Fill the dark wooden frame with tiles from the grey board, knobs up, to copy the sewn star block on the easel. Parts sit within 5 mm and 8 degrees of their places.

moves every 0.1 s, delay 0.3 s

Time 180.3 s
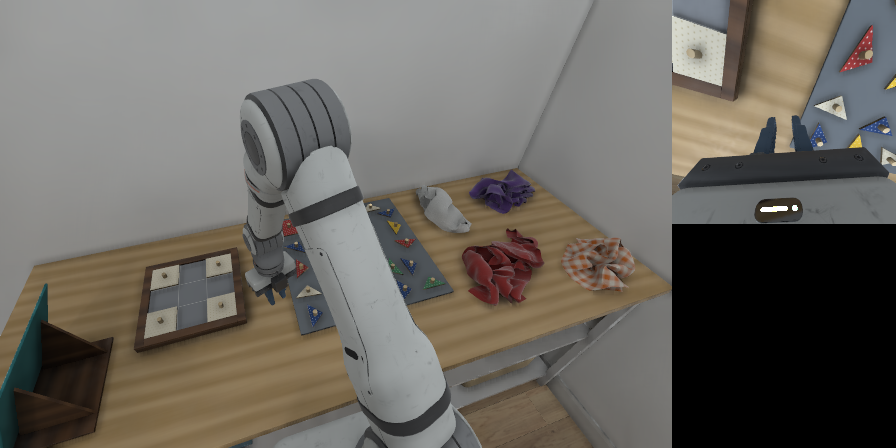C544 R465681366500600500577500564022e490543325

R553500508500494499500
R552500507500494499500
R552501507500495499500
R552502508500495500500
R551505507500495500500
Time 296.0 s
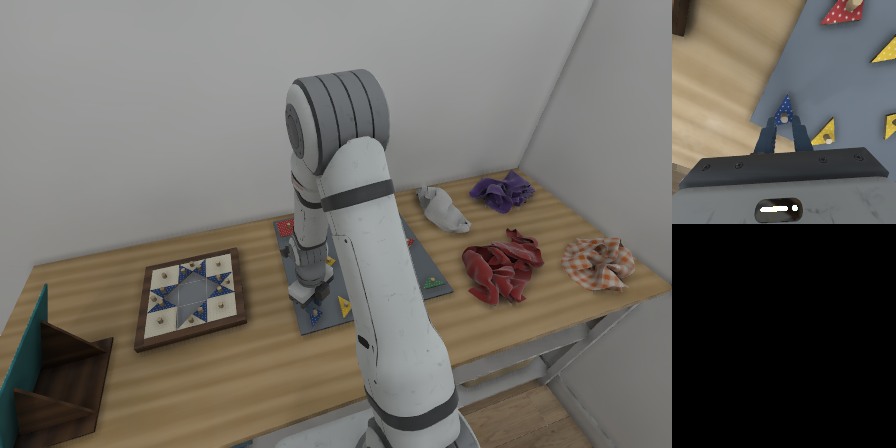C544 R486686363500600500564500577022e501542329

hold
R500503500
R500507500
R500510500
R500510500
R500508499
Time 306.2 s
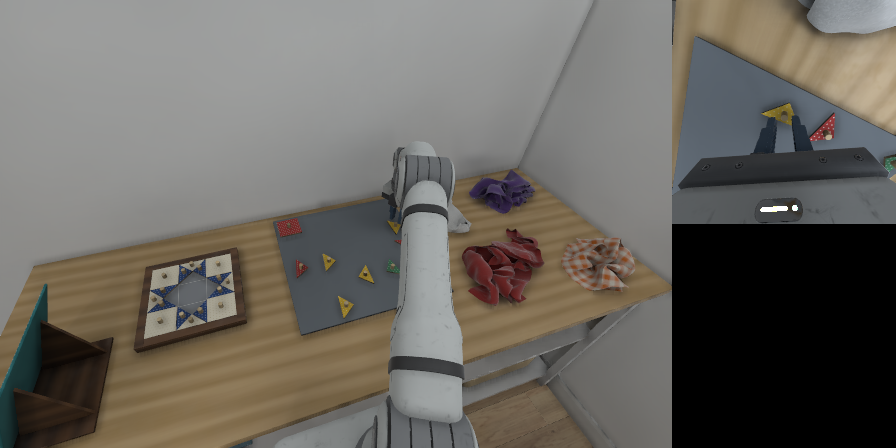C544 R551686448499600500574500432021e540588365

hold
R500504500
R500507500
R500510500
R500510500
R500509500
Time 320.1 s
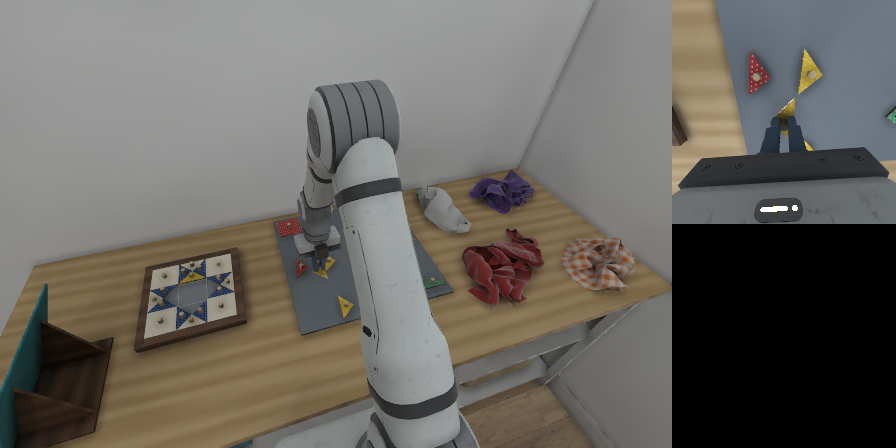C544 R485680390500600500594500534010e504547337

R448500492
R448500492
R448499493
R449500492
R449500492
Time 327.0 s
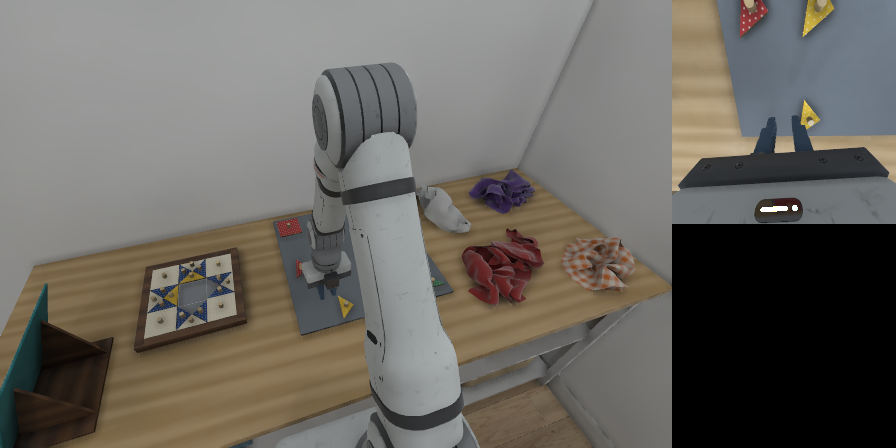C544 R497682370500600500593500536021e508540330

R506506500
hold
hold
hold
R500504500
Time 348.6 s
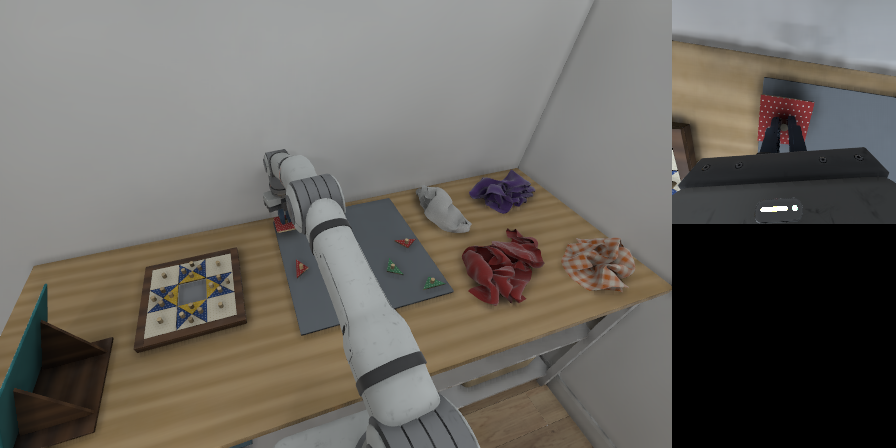C544 R457685445498600503586500551011e491595361

R466498461
R465499461
R466499461
R466500462
R466500462
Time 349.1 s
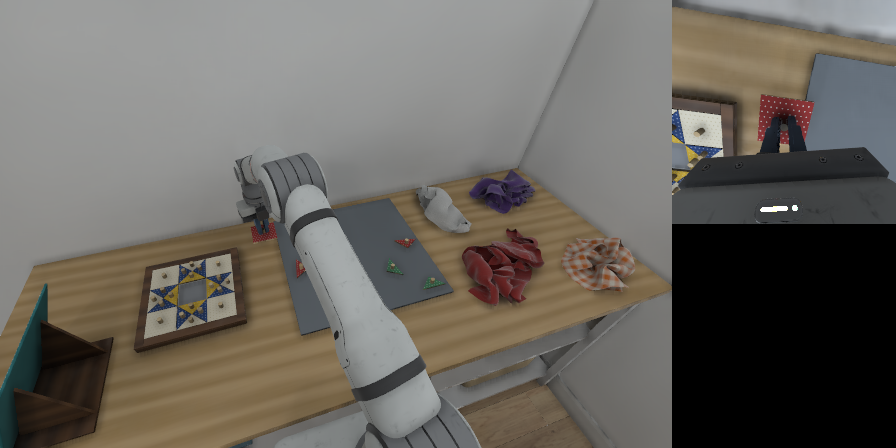C544 R440680426498600503586500551011e482580351

R466500461
R466499461
R466500462
R466503462
R467506463
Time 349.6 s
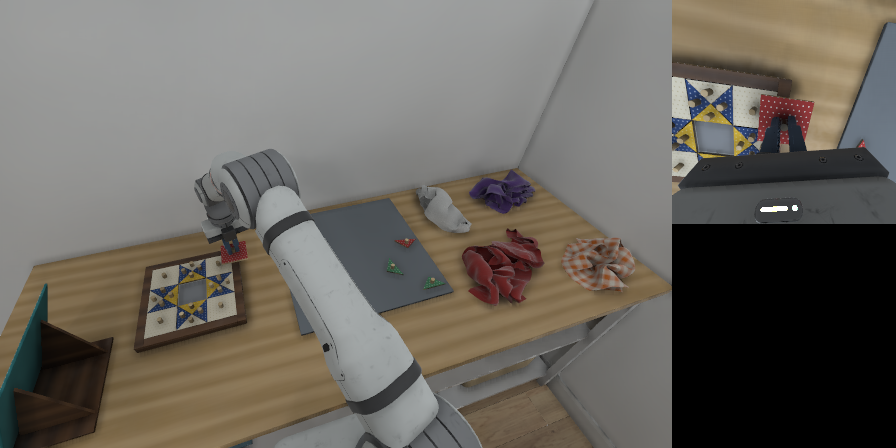C544 R424680407499600503586500551011e472573341

R469507465
R476507472
R483507480
R491506490
R496504496500500501500
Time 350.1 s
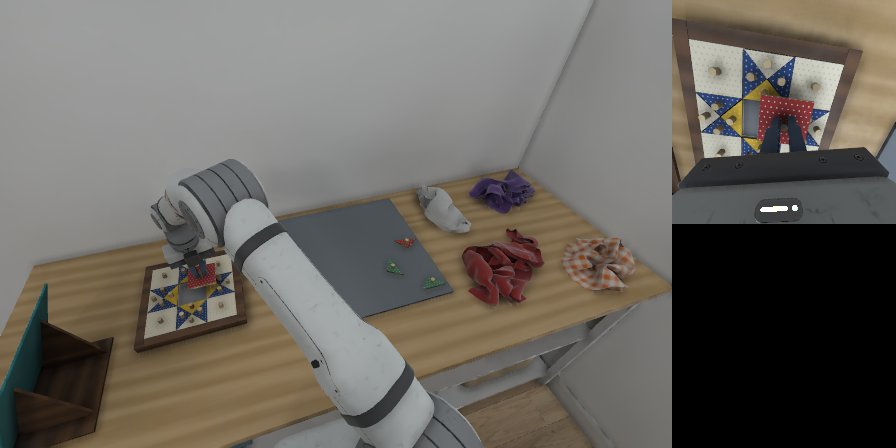C544 R405682386499600503586500551011e462572331

R499502499
hold
hold
R500503500
R500507500
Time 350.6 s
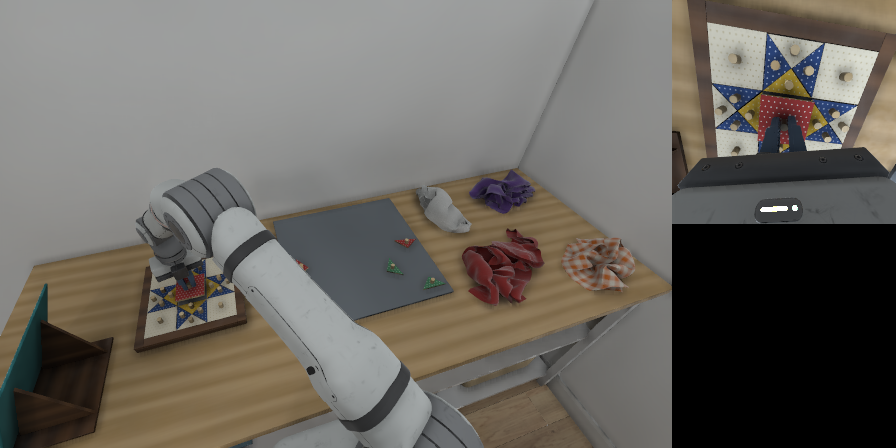C544 R399685379498600503586500551011e458573328

R500509500
R500508500
R500506500
R500505500
R500504500
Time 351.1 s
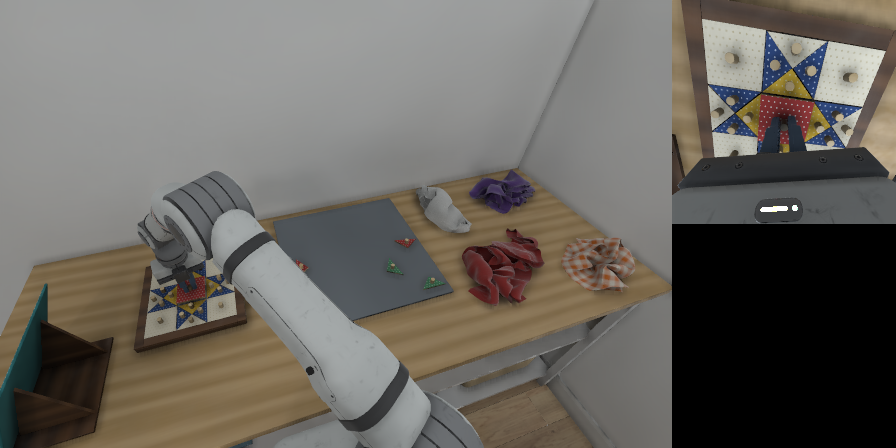C544 R399688379498600503586500551011e458575329

R500502500
R500501500
hold
hold
R500501500500500500511
hold
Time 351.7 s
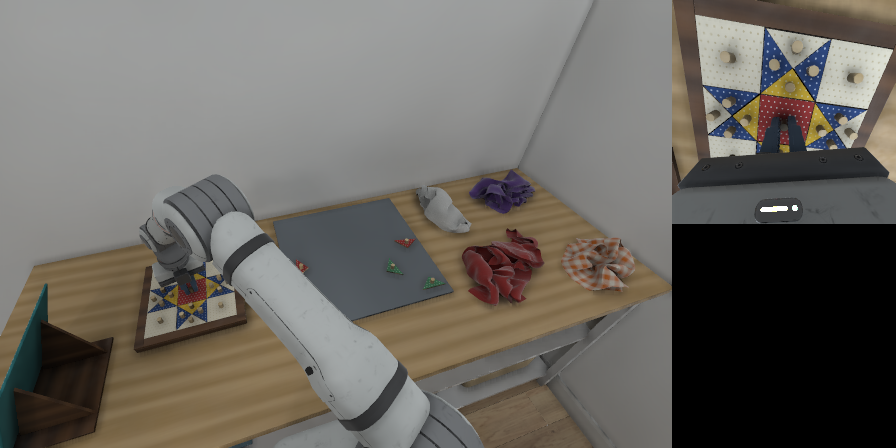C544 R399690379498600503586500551011e457576329

hold
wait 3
R500497500
R500491500
R501483500
R501475500
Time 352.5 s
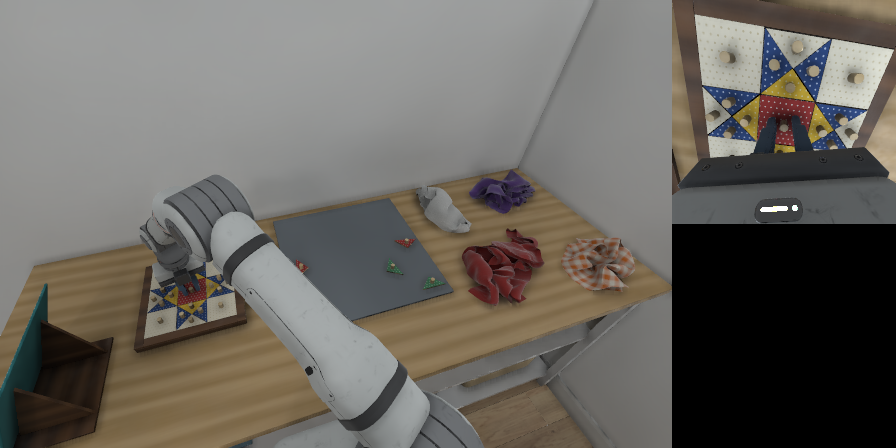C544 R399690379498600503586500551022e457577329

R502468498
R505464496
R508464493
R509466492
R508472493
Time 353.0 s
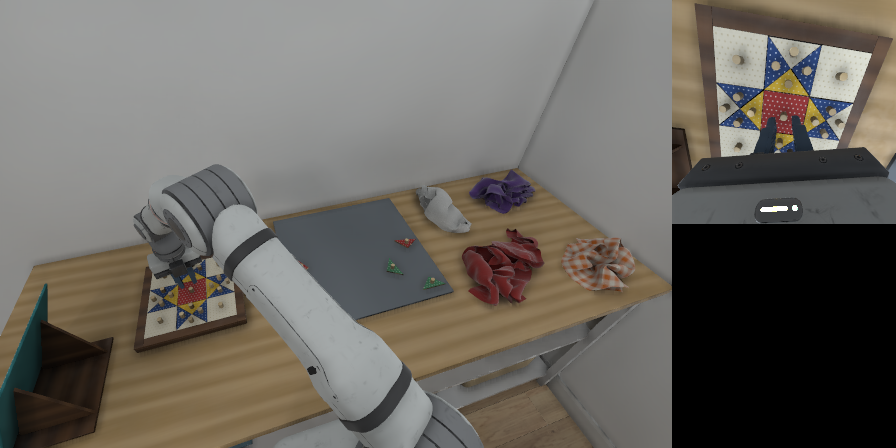C544 R399682379498600503586500551022e460570327

R506480494
R504488497
hold
hold
hold
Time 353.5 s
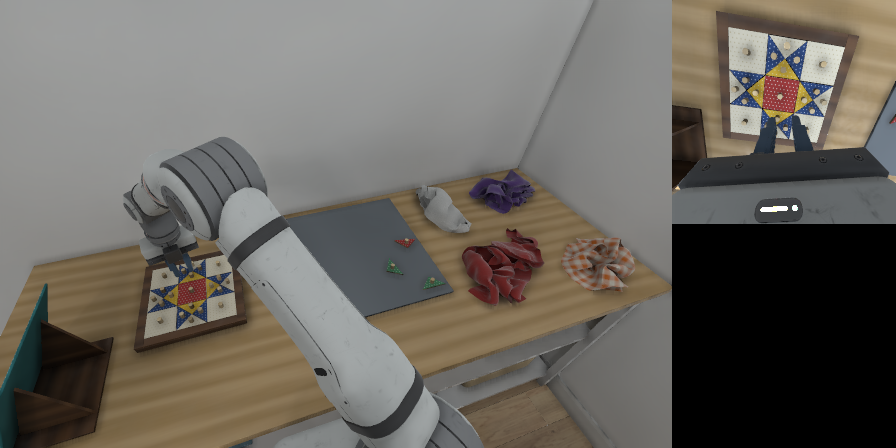C544 R403664375498600503586500551022e466558322

hold
hold
hold
hold
hold
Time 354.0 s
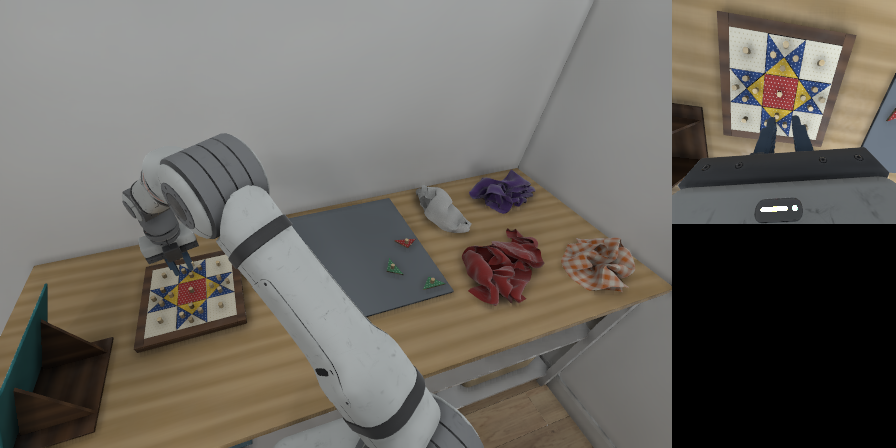C544 R404663375498600503586500551022e466557322

hold
hold
hold
hold
hold
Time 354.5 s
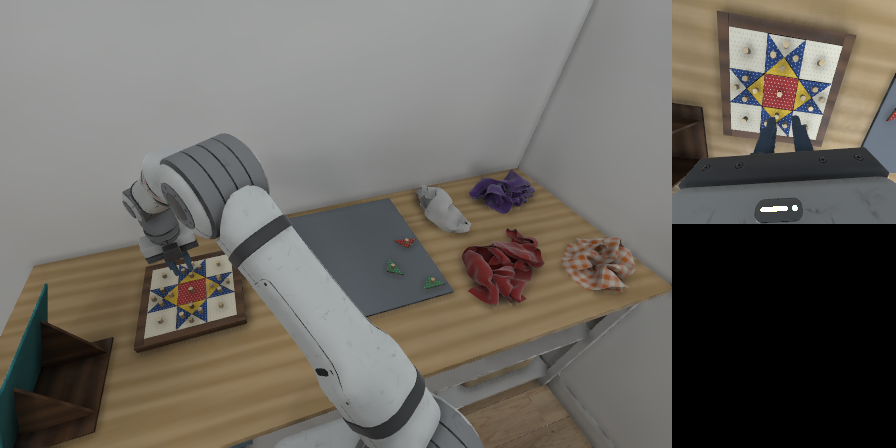C544 R403663375498600503586500551022e466557322

done
